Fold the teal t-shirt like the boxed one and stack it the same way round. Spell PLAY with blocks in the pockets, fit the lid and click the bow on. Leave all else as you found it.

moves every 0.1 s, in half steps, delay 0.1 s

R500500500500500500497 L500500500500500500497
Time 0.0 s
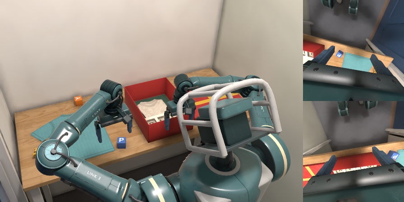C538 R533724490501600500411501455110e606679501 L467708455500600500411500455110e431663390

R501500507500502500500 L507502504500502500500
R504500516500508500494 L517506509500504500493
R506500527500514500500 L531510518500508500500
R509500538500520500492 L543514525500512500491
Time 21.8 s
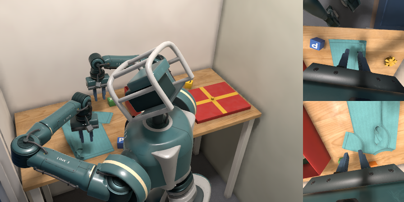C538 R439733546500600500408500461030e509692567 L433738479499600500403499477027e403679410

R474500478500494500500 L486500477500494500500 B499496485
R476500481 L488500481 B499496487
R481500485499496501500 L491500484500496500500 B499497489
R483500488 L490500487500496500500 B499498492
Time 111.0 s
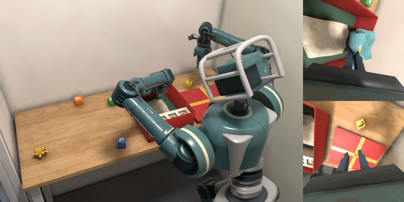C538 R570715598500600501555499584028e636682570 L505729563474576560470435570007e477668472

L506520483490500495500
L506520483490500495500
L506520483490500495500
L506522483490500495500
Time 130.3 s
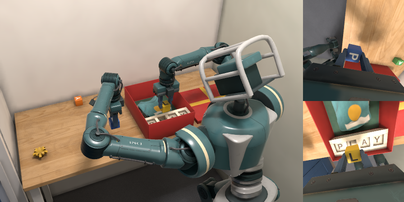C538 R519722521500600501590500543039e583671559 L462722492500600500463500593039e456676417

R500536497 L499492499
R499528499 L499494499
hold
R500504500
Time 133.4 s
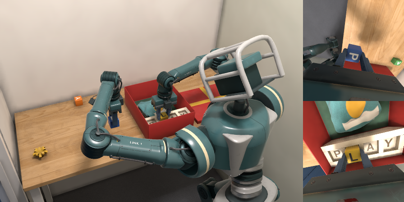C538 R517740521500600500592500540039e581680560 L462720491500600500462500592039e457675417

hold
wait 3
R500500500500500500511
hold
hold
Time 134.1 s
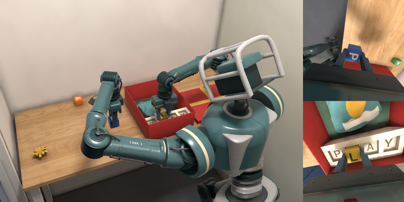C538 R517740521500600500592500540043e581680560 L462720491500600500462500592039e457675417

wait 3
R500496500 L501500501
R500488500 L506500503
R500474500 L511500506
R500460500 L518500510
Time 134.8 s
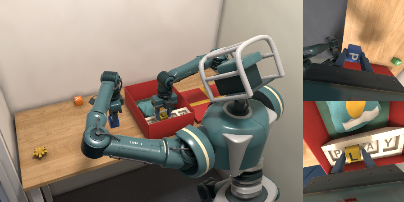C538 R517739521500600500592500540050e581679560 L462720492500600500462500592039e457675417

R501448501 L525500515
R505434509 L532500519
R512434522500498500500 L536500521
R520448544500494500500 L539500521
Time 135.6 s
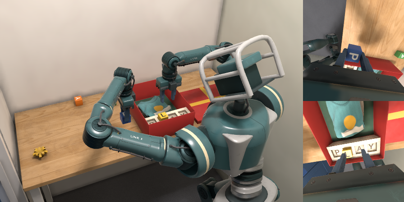C538 R523721533500600499589501545047e592673564 L475720499500600500462500592039e457673426

R535502577501492499500 L539500521
R535502577500492500500 L538500522
R535502577500492500500 L538500522
R535500575501490501497 L538498522e509484530
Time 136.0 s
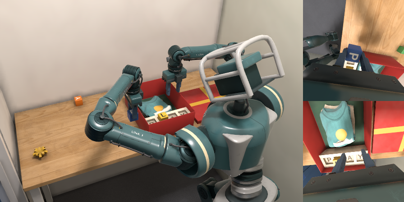C538 R531722549500600499586500551047e603676568 L483720503500600500461500592039e458671432

R535500575503490500500 L539498521
R536500576501490499500 L538498522
R535502577500492500500 L538500522
R533502576500492500500 L538500522
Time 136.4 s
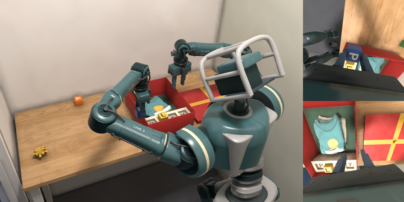C538 R538722564500600500582500557044e612678571 L491720507500600500461500592039e460668439

R535502577500492500500 L540502522
R536502576501490499500 L540504522
R535500577503490500497 L536510521
R533500573501490501500 L529520516
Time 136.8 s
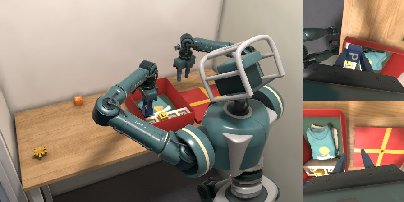C538 R546722580500600499579500562044e619680571 L499721512500600500461500592039e463666446

R535500575500492500500 L524528513501498499500
R531502567500492500500 L514532509
R525502559500494500500 L506532503500500500500
R521500549503494500500 L500528500
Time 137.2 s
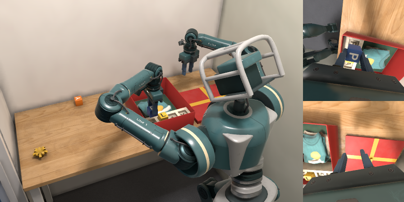C538 R553722595500600499575501567041e623682572 L504726515500600500460500592039e464668451

R517500539503496500500 L500522500
R513500529500496500500 L500516500
R509500521 L500512500
hold
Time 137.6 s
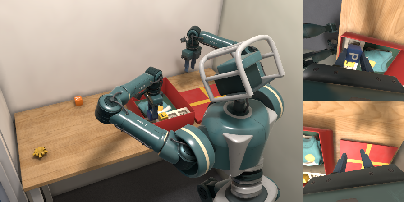C538 R557723603500600500572500569041e623682572 L504731515500600500460500592039e464670452

hold
R500500500 L500500500
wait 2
L499504499
L497510497
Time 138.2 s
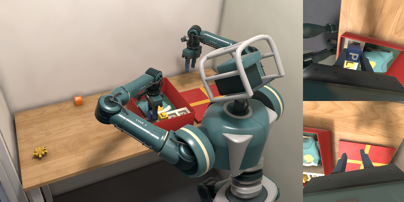C538 R557723605500600500572500569041e623682572 L504731515500600500460500592039e463670452

L497512497
L499512499
L500510500
L500512500
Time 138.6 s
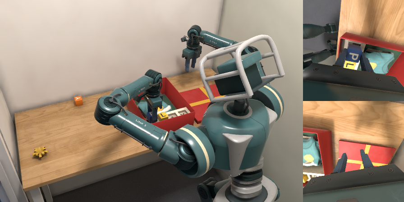C538 R557723605500600500572500569041e623682572 L504734514500600500460500592039e463671452

L500512500
L500512500
L500512500
L500512500
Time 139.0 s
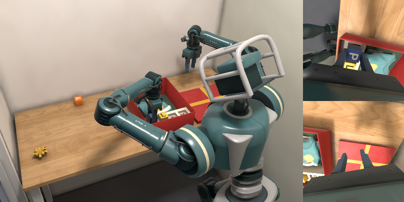C538 R557723605500600500572500569041e623682572 L504736514500600500460500592039e463672452

L500512500
L500512500
L500512500
L500512500
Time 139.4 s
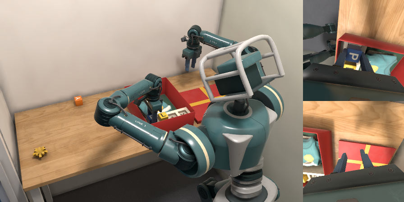C538 R557723605500600500572500569041e623682572 L504738514500600500460500592039e462674452

L500510500
L500510500
L500500500
hold
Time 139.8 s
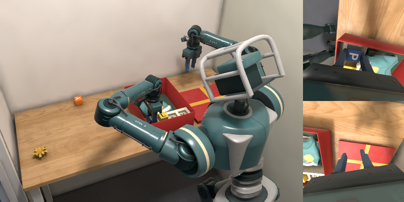C538 R558722605500600500572500569041e623682572 L504740514500600500460500592039e462674453

hold
hold
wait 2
L500500500500500500510
L500500500500500500508
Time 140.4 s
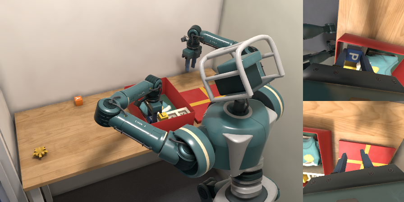C538 R558723605500600500572500569041e623682572 L504740514500600500460500592039e462674453

hold
hold
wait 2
L500494500
L500482500
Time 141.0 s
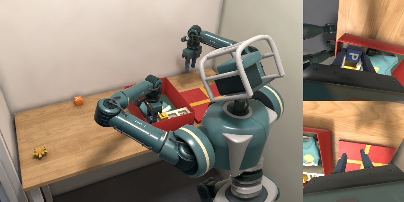C538 R557723605500600500572500569041e623682572 L504740514500600500460500592047e462674453

L500466500
L500454500
L496444501500506500500
L490436504500516500500
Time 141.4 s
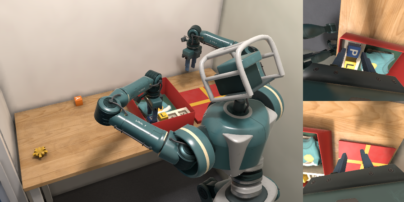C538 R557723605500600500572500569041e623682572 L504733514500600500460500592047e463672452

L483444505500526503503
L477464508500534503500
L474482508500538503500
L473490509500538503500
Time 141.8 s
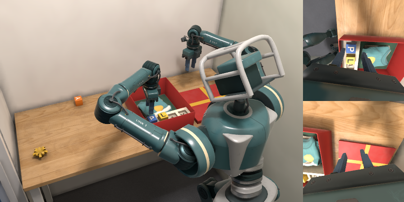C538 R558723605500600500572500569041e623682572 L501723516499600500476499597050e463668450

L473494509501540504500
L474498511501540504500
L474498511501540504500
L474498511501538504503
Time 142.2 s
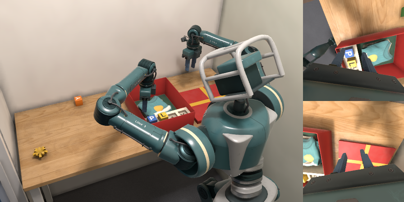C538 R557723605500600500572500569041e623682572 L495722518497600502508498600050e463670450

L473498509501538504500
L473498509500540503500
L474498511500540503500
L474498511501540504500
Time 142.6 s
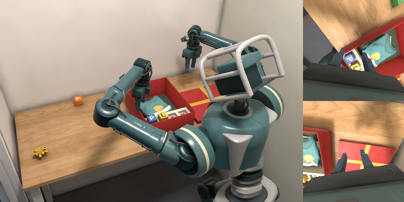C538 R557723605500600500572500569041e623682572 L490721520495600504532498595053e462672449

L474498511501538504503
L473498509501538504500
L474498511500540503500
L474498511501540501500e497502494
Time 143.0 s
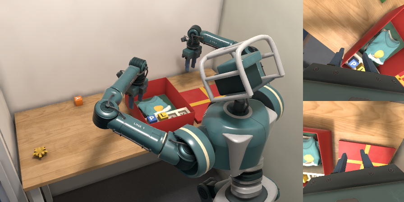C538 R557723605500600500572500569041e623682572 L484721522494600506560499580056e461673449

L473500512503540503500
L471500511503538503500
L471502513504540502503
L471504513504540502500
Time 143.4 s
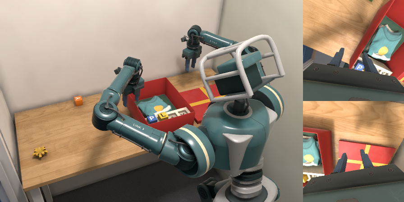C538 R557723605500600500572500569041e623682572 L479721524494599509578499562056e461674448

L470506512504538502500
L470506512506538500500
L470506515507540502500
L471508513507538502500
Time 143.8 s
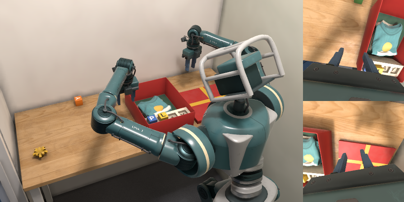C538 R557723605500600500572500569041e623682572 L472722528498599514594497535059e459677447

L471508513506538500503
L469508513507540499500
L470508515507540499500
L471508513507538499500
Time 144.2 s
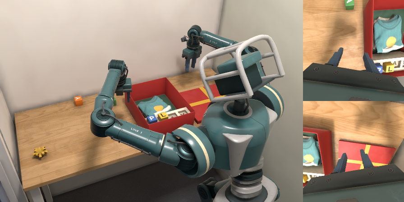C538 R557723605500600500572500569041e623682572 L466723531502598519600496507062e458680446

L471508513506538500500
L470508512506540500500
L471508513507540502500
L471508513508538500503
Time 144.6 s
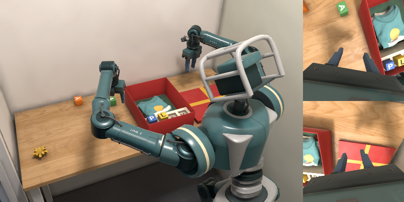C538 R557723605500600500572500569041e623682572 L460725533508597521598496482062e458683447

L471508513507540499500
L470508512506540500500
L473508512506536500500
L476506509506532500500
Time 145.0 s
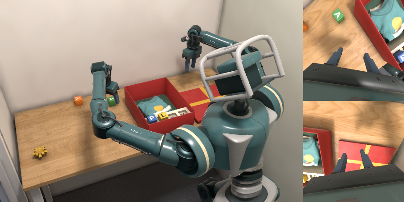C538 R557723605500600500572500569041e623682572 L454727536515596523588498453065e459686450

L480506508506530500500
L483504508504524502500
L486504505503518500500
L490502504503512500500
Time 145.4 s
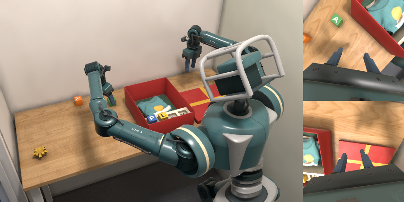C538 R557723605500600500572500569041e623682572 L450728538519595523578499438065e460688454

L493502501503508500500
L499500501500504500500
hold
hold
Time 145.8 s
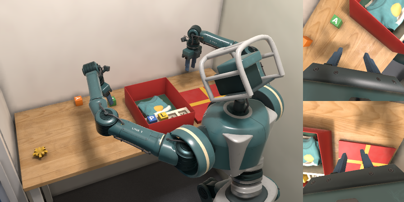C538 R557723605500600500572500569041e623682572 L448728538521595523574500432065e461688455

hold
B500501499
B501505495
B503511488
B505517482
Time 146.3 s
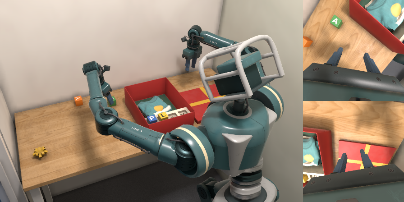C538 R558723605500600500572500569041e623682571 L448728539521595523574500432065e460688456

B507522476
B508526471
B510530467
B510533464
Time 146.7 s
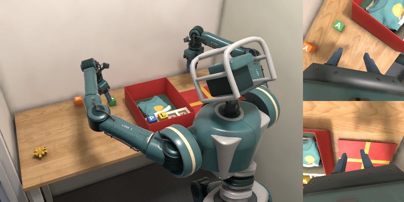C538 R560723603500600500577500563041e623682565 L446728545523595521568500427065e453688461

B511536461
B512537460
L500500500 B512538459
B512537460
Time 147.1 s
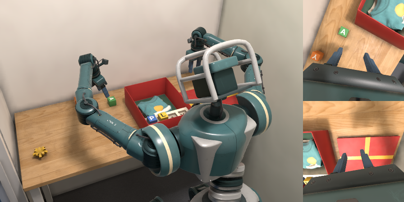C538 R562723599500600500583500555041e621682555 L443728553525595519561500420065e440688470

B511536461
B511533464
B509529467
B508526471
